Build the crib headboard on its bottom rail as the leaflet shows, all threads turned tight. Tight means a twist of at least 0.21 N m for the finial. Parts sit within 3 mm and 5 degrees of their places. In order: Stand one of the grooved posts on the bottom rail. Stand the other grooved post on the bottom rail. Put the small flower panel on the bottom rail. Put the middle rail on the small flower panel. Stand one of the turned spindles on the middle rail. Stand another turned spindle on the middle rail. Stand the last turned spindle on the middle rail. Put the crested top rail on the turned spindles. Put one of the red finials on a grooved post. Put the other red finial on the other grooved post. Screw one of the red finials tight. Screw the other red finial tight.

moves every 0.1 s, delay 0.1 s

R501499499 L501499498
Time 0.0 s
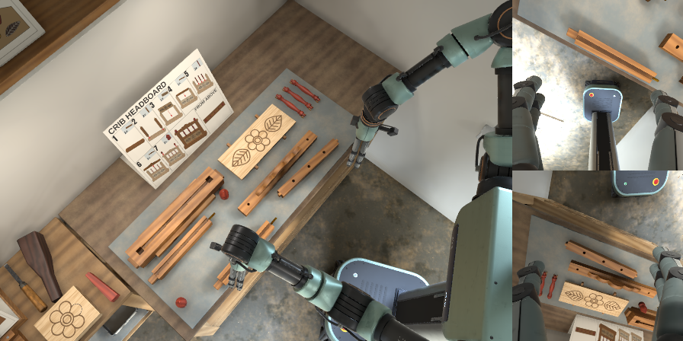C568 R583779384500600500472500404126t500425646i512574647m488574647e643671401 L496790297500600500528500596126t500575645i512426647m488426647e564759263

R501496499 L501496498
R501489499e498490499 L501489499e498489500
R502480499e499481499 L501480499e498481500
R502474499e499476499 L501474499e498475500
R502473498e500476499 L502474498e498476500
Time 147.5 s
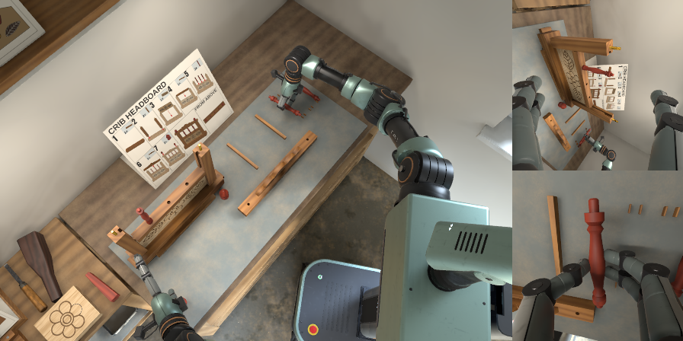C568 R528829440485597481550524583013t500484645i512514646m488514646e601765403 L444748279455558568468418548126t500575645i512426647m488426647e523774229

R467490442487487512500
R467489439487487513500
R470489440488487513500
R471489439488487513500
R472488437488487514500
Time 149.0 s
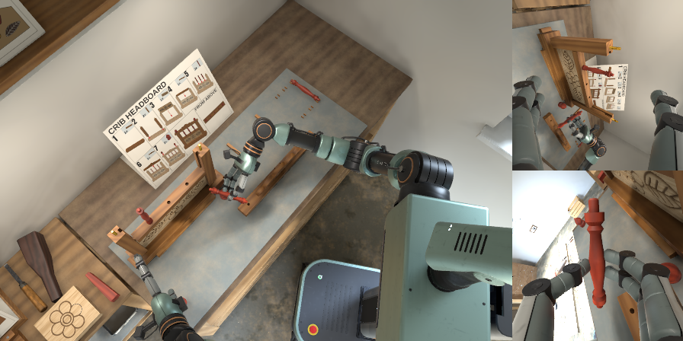C568 R480807347450544425458563565013t500484645i512514646m488514646e586792370 L444748279455558568468418548126t500575645i512426647m488426647e523774229

R455467468503508528500
R454466480506512527500
R455466491508515526500
R458468500509516525500
R462469508511517523500
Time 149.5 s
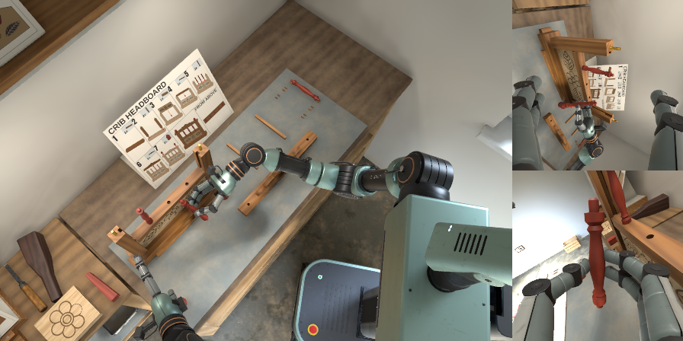C568 R456790335423519439447533578013t500484645i512514646m488514646e577795354 L444748279455557568468418548126t500575645i512426647m488426647e523774229

R467474512511518521500
R474481513511516517500
R481487513509514513500
R489496510507510508500
R494503507504507505500
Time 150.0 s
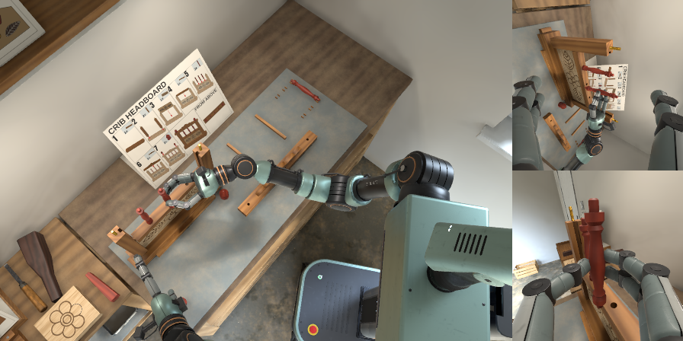C568 R441779341407501464464503593013t500484645i512514646m488514646e572794347 L444748279455557568468418548126t500575645i512426647m488426647e523774229

R498504504
hold
hold
hold
hold
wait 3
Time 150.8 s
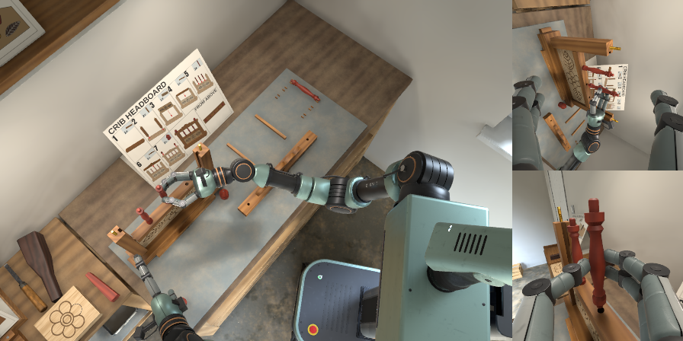C568 R440781343405499468468500595013t500484645i512514646m488514646e572795346 L444748279455557568468418548126t500575645i512426647m488426647e523774229

hold
R501501500
R501502501
R501503501
R501502500
R502502499
R502501499
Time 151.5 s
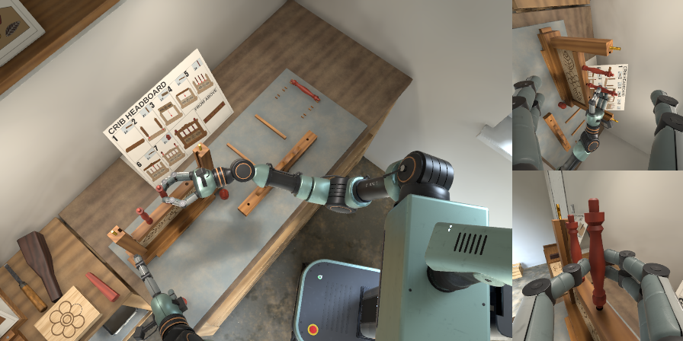C568 R440782343405499468468500595013t500484645i512514646m488514646e573795346 L444748279455557568468418548126t500575645i512426647m488426647e523774229

R501502500
R501504500
R501506500
R501507500
hold
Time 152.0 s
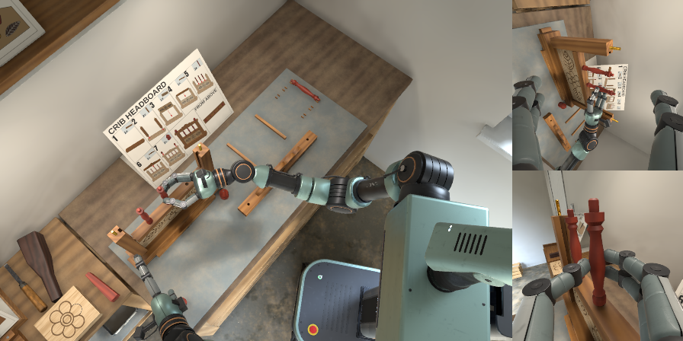C568 R440785343405499468468500595013t500484645i512514646m488514646e573795346 L444748279455557568468418548126t500575645i512426647m488426647e523774229

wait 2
Rt500510496i500492497m500491497
Rt500499500i500499500m500499500
Rt500499500i500501500m500501500
Rt500498500i500503500m500503500
Rt500497500i500504500m500504500
Rt500493500i500509500m500509500
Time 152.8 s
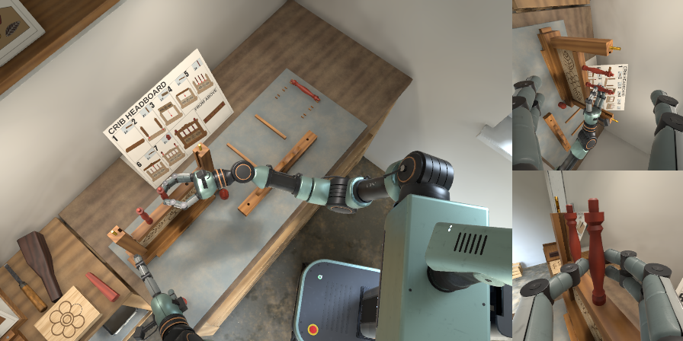C568 R440786343405499468468500595019t500481645i512517647m488517647e573795346 L444748279455557568468418548126t500575645i512426647m488426647e523774229

Rt500493500
Rt500496500
Rt500498500i500502500m500502500
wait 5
R509499502t500502500i500498500m500498500
R518499504t500505499i500495499m500495499
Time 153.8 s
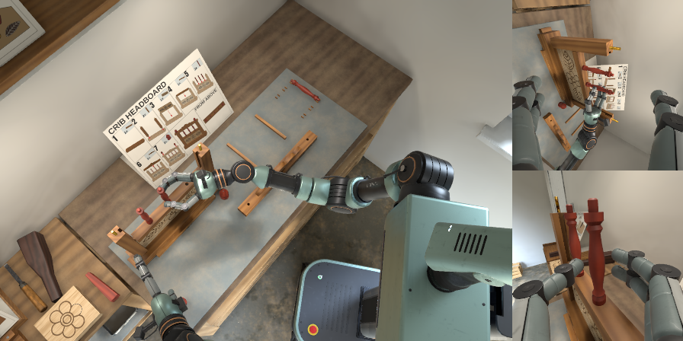C568 R440785343405499468468500595033t500474645i512525647m488525647e574795346 L444748279455557568468418548126t500575645i512426647m488426647e523774229

R528500504499496498500t500501500i500498500m500498500
R534500502496491495500i500501500m500501500
R538502497493485490500t500498501
R538505493492481486500
R537507493492479483500
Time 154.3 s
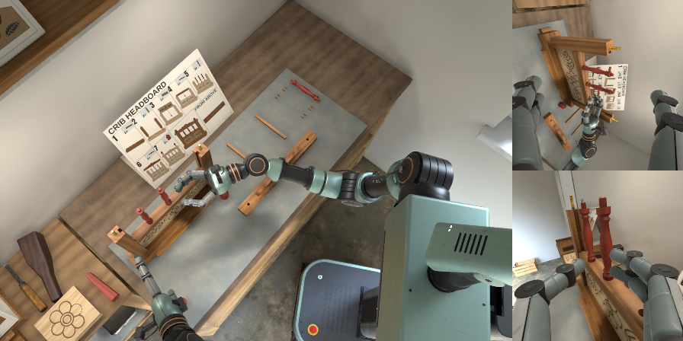C568 R455787344411506454455510589030t500476645i512523647m488523647e585797356 L445748279455557568468418548126t500575645i512426647m488426647e523774229

R537509495492479480500
R537510502493481478500
R537511510494483476500
R536514522496487473500
R534516533497492471500
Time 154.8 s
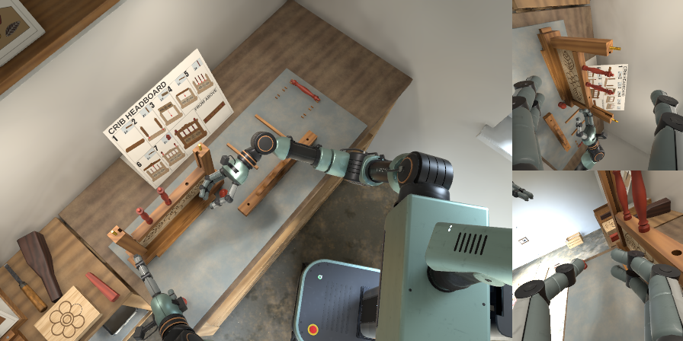C568 R475793344437528427439541568031t500475646i512524647m488524647e588791373 L444748279455557568468418548126t500575645i512426647m488426647e523774229

R529517544499498472500
R525518552501502473500
R522519556503506476500
R521520558504509478500
R521520558505511480500
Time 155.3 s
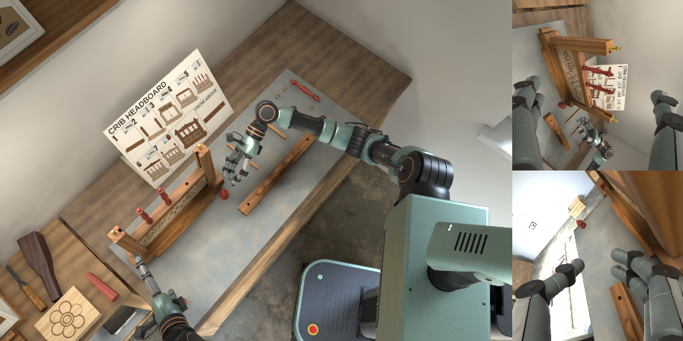C568 R488804370455553428466564569031t500475646i512524647m488524647e590781388 L444748279455557568468418548126t500575645i512426647m488426647e523774229

R521519557506511482500
R522518556508512484500
R523518555509512485500
R526517555509512485500
R528516555509513486500
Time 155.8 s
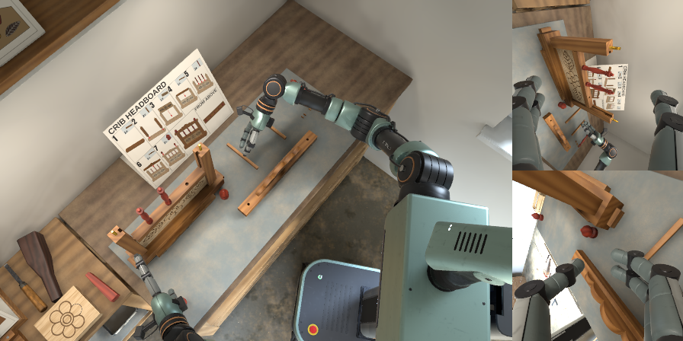C568 R499815400461574445501561580031t500475646i512524647m488524647e594772397 L444748279455557568468418548126t500575645i512426647m488426647e523774229

R530514553509512487500
R533513553510512487500
R535511552510512487500
R537510551510512487500
R539508550510511487500
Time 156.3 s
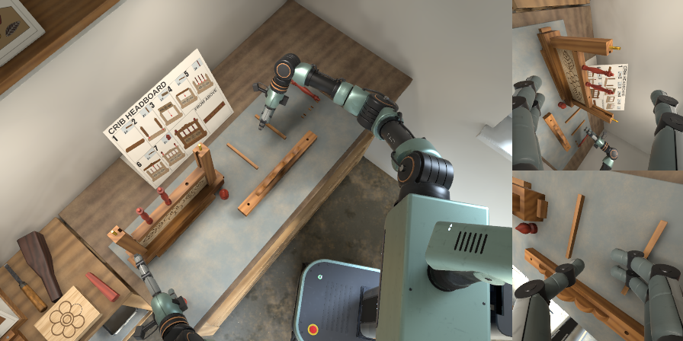C568 R516822429471589465532543584031t500475646i512524647m488524647e598765403 L445748279455557568468418548126t500575645i512426647m488426647e523774229

R540506548511511488500
R542504548511511488500
R543502546511510488500
R543501542510509489500
R542500539510509489500
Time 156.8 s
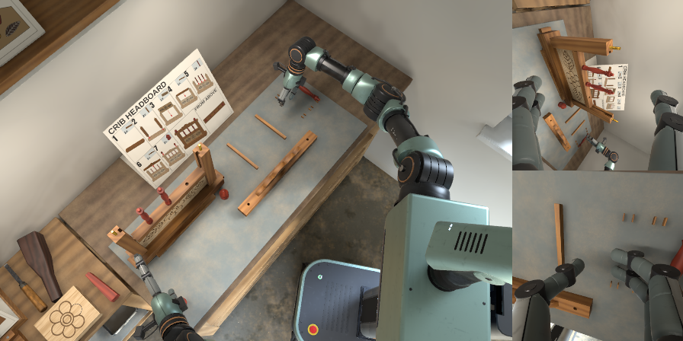C568 R537826455486598487555519582031t500475646i512524647m488524647e601758407 L445748279455557568468418548126t500575645i512426647m488426647e523774229

R537501532509508491500
R531502525507506492500
R523505516505504494500
R514505509503502496500
R507503503
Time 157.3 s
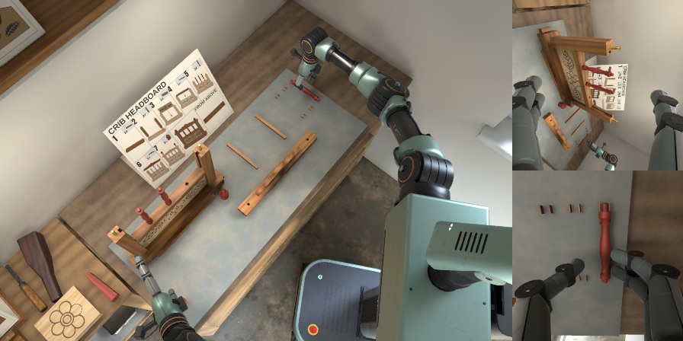C568 R553828469499600499565501576031t500475646i512524647m488524647e602757408 L445748279455557568468418548126t500575645i512426647m488426647e523774229

hold
R501499498
hold
R501499498
R500504499
R500510499
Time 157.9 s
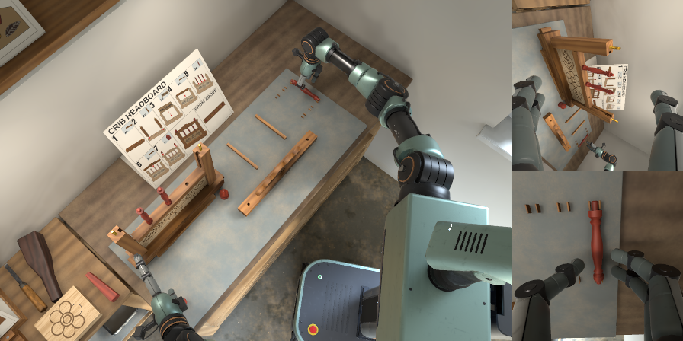C568 R554829470500600500565500576031t500475646i512524647m488524647e601757407 L445748279455557568468418548126t500575645i512426647m488426647e523774229

R500515498
R501518498501501500500
R501520497
R501518498
R501512498
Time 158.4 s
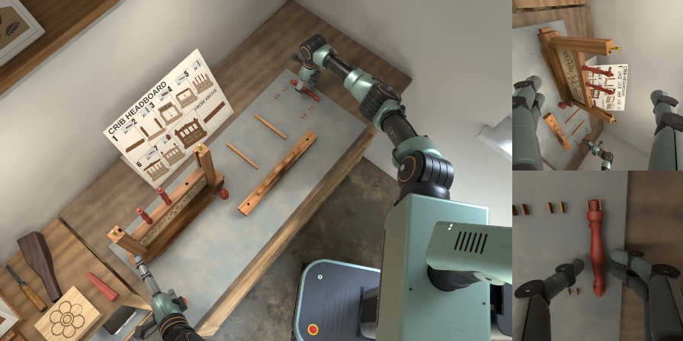C568 R553839470500600500566500575031t500475646i512524647m488524647e595761405 L444748279455558568468418548126t500575645i512426647m488426647e523774229

R500505499
R501501499
R501499499
hold
hold
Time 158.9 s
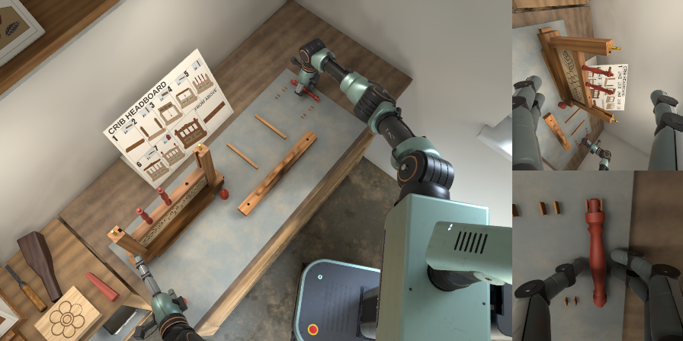C568 R553841470500600500566500575031t500475646i512524647m488524647e593761404 L445748279455557568468418548126t500575645i512426647m488426647e523774229

Rt500505500i500496500m500496500
Ri500495500m500495500
Rt500505500i500495500m500495500
Rt500505500i500495500m500495500
Rt500505500i500495500m500495500
Rt500505500i500495500m500495500
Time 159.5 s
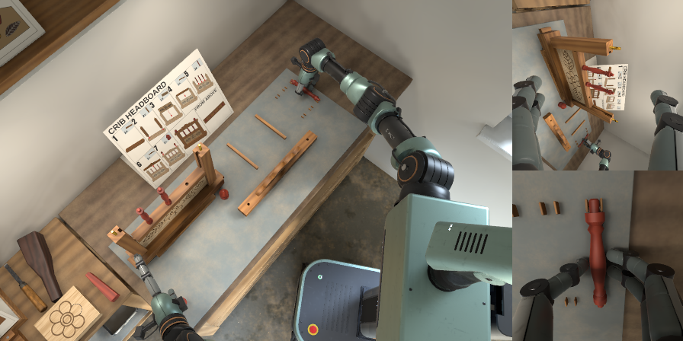C568 R553841470500600500566500575018t500482646i512517647m488517647e593761404 L444748279455557568468418548126t500575645i512426647m488426647e523774229

Rt500505500i500495500m500495500
Rt500504498i500497499m500497499
Rt500513494i500492496m500491496
Rt500520490i500486493m500486493
Rt500521490i500484493m500484493
hold
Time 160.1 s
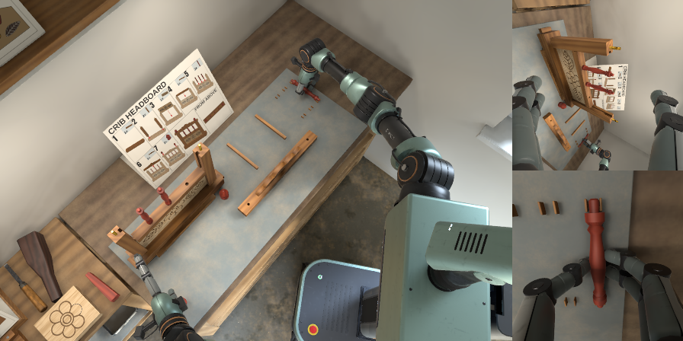C568 R553842470500600500566500575013t500485645i512515646m488515646e593761404 L444748279455557568468418548126t500575645i512426647m488426647e523774229

hold
hold
R501498498
hold
R501498498
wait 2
R501490498
R500481498
R494472498501499502500
R484468497502498504500
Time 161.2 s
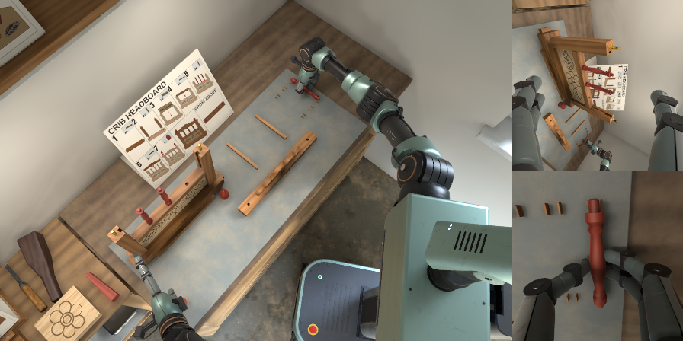C568 R553837470500600500566500575013t500485645i512515646m488515646e598760406 L444748279455558568468418548126t500575645i512426647m488426647e523774229

R469464494503496507500
R458464491503495509500
R450464488504493511500
R448464486504493512500
R449464485504493512500
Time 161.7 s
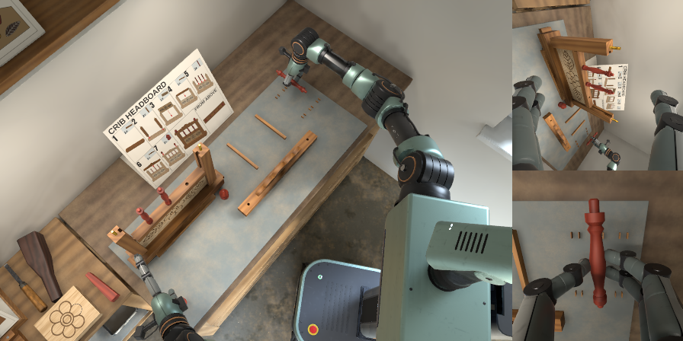C568 R533820467485599506558504581013t500485645i512515646m488515646e598758407 L444748279455558568468418548126t500575645i512426647m488426647e523774229

R450463484505494512500
R451462483506494512500
R452460482506493513500
R454459481506493513500
R456458479506494513500
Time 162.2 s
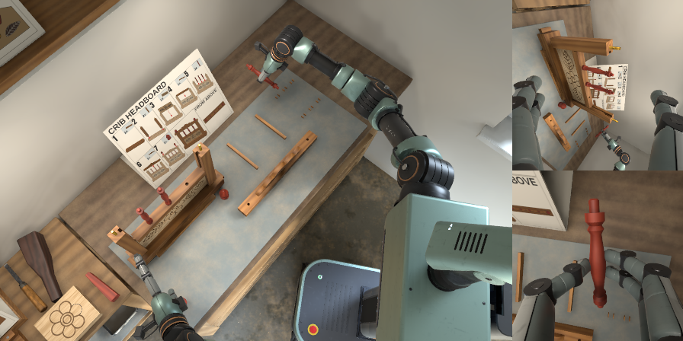C568 R506801459464592512547508588013t500485645i512515646m488515646e591758406 L444748279455557568468418548126t500575645i512426647m488426647e523774229

R458458478506495512500
R458456477506494512500
R459456476507494513500
R460456474507495513500
R462456472507496513500
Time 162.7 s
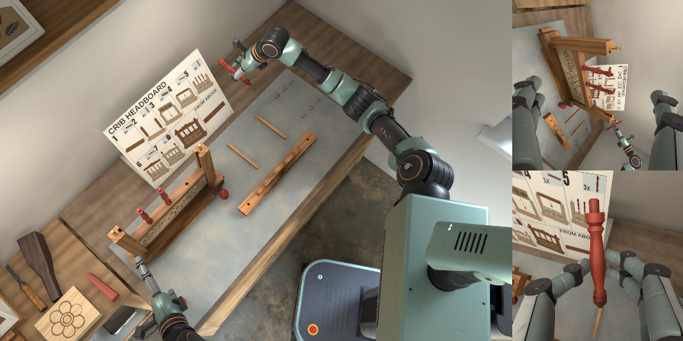C568 R484779448443581517537506593013t500485645i512515646m488515646e582759403 L444748279455558568468418548126t500575645i512426647m488426647e523774229

R463455471507496513500
R465456471507496512500
R468458472507496512500
R474464475506497511500
R480470479505498509500
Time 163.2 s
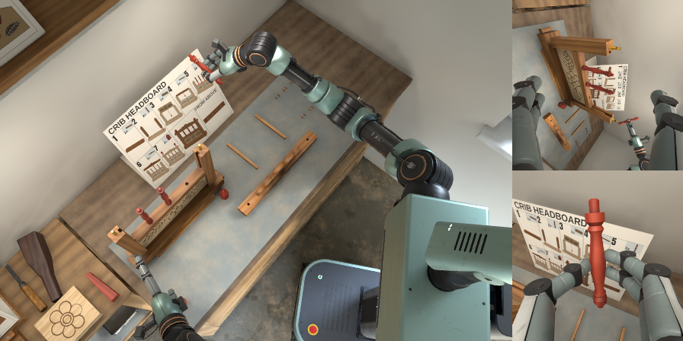C568 R465757434427564521529502596013t500485645i512515646m488515646e571761396 L444748279455558568468418548126t500575645i512426647m488426647e523774229

R487478485503499506500
R492484489502499504500
R497492494
R500496497501500501500
hold
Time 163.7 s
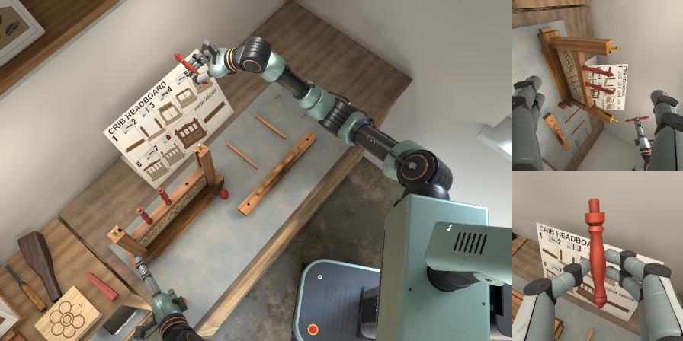C568 R459749428421558522527500596013t500485645i512515646m488515646e567761394 L444748279455557568468418548126t500575645i512426647m488426647e523774229

hold
hold
hold
R501499499
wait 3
B500504500
B499516500
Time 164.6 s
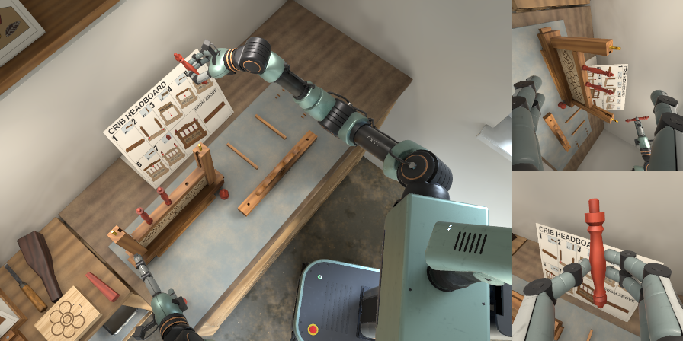C568 R459749429421557523528500596013t500485645i512515646m488515646e567761393 L444748279455557568468418548126t500575645i512426647m488426647e523774228

B499533499
B499546499
R500494489 B499552499
B499550499
B500541499
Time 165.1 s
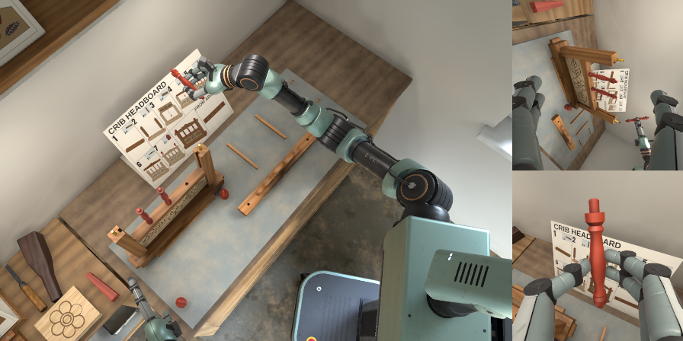C568 R456748408421557523528500596013t500485645i512515646m488515646e563762372 L441749259455557568468418547126t500575645i512426647m488426647e519774206

B500525500
hold
hold
hold
hold
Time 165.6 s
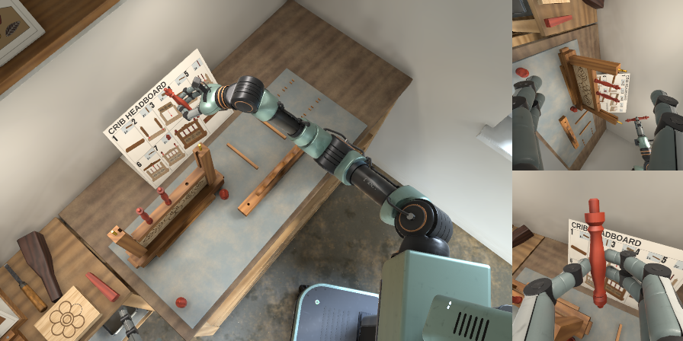C568 R455749402422558523528500596013t500485645i512515646m488515646e563761366 L440748252455558568468418548126t500575645i512426647m488426647e518774202

hold
hold
hold
hold
hold
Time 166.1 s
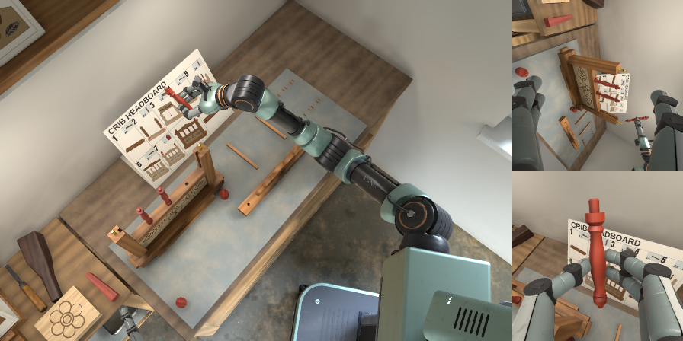C568 R455749400421557523528500596013t500485645i512515646m488515646e562761366 L439748251455557568468418548126t500575645i512426647m488426647e518774201

hold
R498500492501500501500
R493501483502500503500
R488503473503500505500
R485505465504500507500
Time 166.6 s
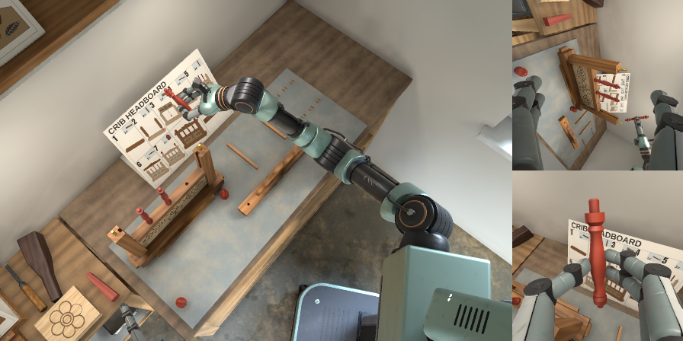C568 R453750398420555524528499596013t500485645i512515646m488515646e561765363 L440748252455557568468418548126t500575645i512426647m488426647e518774201

R484507455504501510500
R484507447504501514500
R487509440503502517500
R493512439501503518500
R501520441499506519500
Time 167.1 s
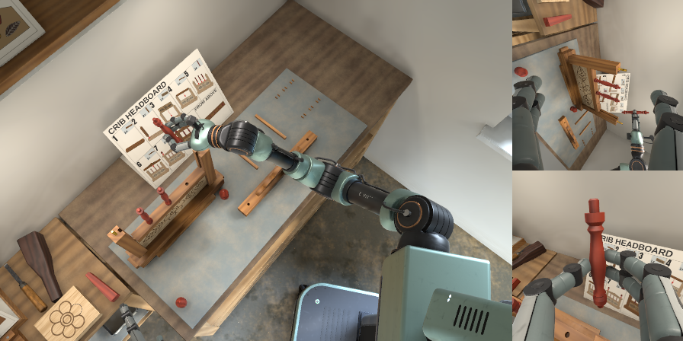C568 R445754373411534529531500595013t500485645i512515646m488515646e561783342 L440748252455558568468418548126t500575645i512426647m488426647e518774201

R508528448499508519500
R515538465502509516500
R519541485506509513500
R518539500509506509500
R514532508510503506500
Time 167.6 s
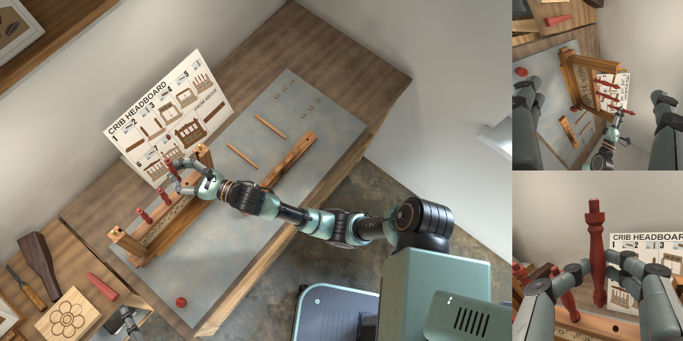C568 R450771355410507542543506590013t500485645i512515646m488515646e577798316 L440748251455557568468418548126t500575645i512426647m488426647e518774201

R508524508507502503500
R504518504504501502500
R502508500501500501500
hold
hold
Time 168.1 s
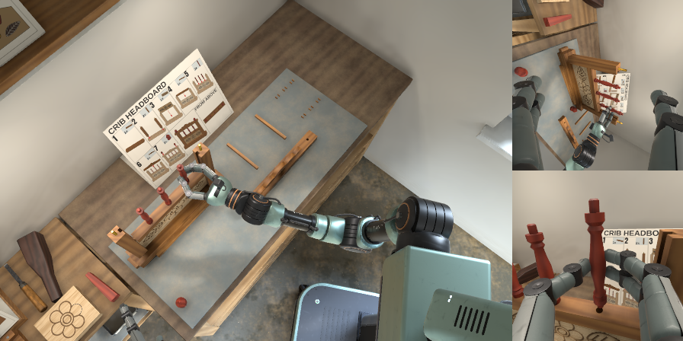C568 R453780357410499544544501590013t500485645i512515646m488515646e582800317 L440748252455557568468418548126t500575645i512426647m488426647e518774201

R501499500
R501500500
R500502500
R500504499
R500504499
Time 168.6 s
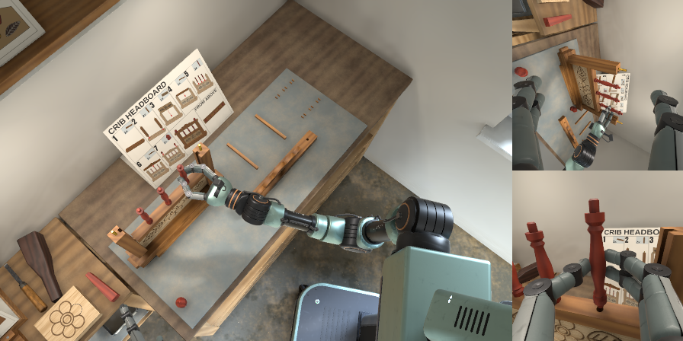C568 R453781357410500544544501590013t500485645i512515646m488515646e582800317 L440748252455557568468418548126t500575645i512426647m488426647e518774201

R501502499
R501502500
R501502500t500519491m500483493
R501503500
R501504499
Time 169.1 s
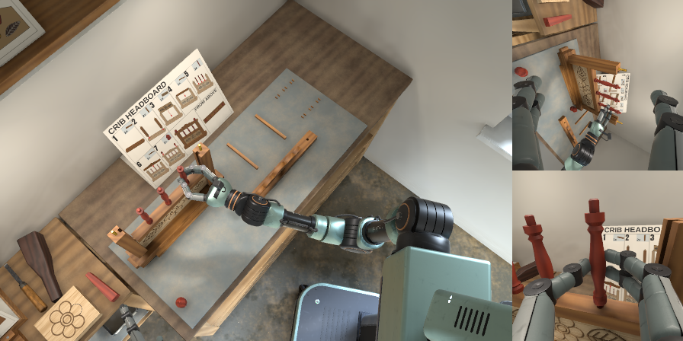C568 R453783357410500544544501590013t500485645i512515646m488515646e582800316 L440748252455557568468418548126t500575645i512426647m488426647e518774201

R501506499
R502506499
R502504500
hold
hold
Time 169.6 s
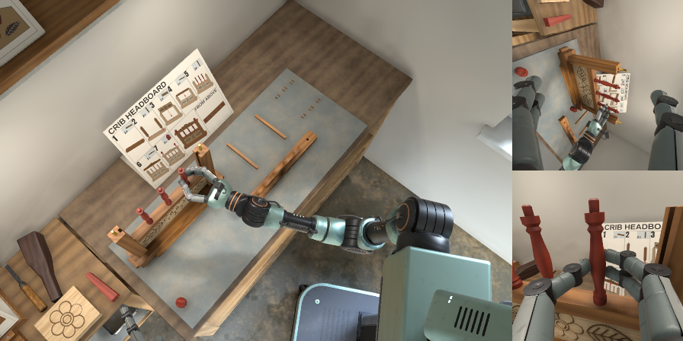C568 R453785357410499544544501590013t500485645i512515646m488515646e582800316 L440748251455557568468418548126t500575645i512426647m488426647e518774201

hold
Rt500515494i500488496m500487495
R501500500t500505499i500496499m500496499
Rt500499500i500501500m500501500
Rt500498500i500502500m500502500
Rt500497500i500503500m500503500
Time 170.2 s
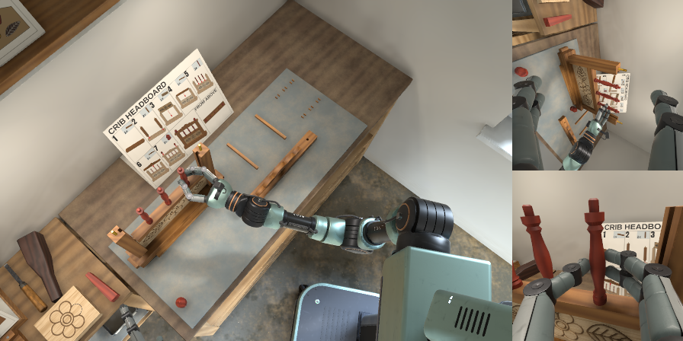C568 R453786357410500544544501590017t500482646i512517646m488517647e582800316 L440748251455557568468418548126t500575645i512426647m488426647e518774201

Rt500496500i500504500m500504500
Rt500493500i500507500m500507500
hold
hold
Rt500498500m500502500
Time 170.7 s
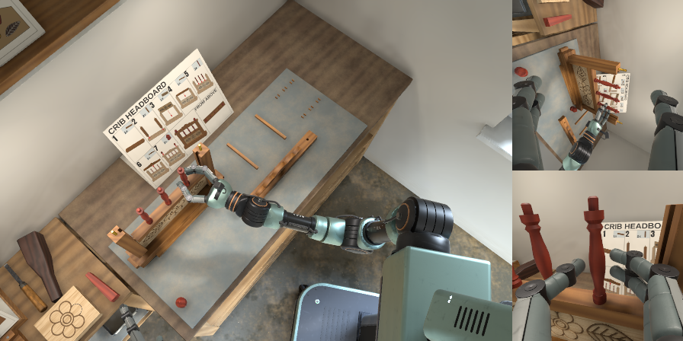C568 R453786357410500544544501590031t500475646i512524646m488524647e583800316 L440748251455557568468418548126t500575645i512426647m488426647e518774201

Ri500501500
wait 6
R500499501
hold
R501498500
hold
R503499499
R508499496
